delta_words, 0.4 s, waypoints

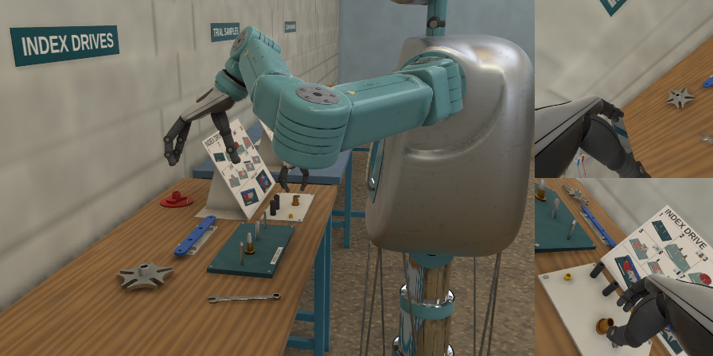R 84 559 1747, 0 100 0, -100 0 -4, 37, tips 15 21 124, 24 72 126, 7 73 126. L -124 245 960, 0 100 0, 99 0 -11, 96, tips 15 12 123, 21 -106 124, 4 -106 125. Base. Camera 632, -1 29 96, 100 2 0

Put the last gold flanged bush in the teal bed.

R down 35 tipaway 0 close 16t500508500i500490500m500491500 L right 0
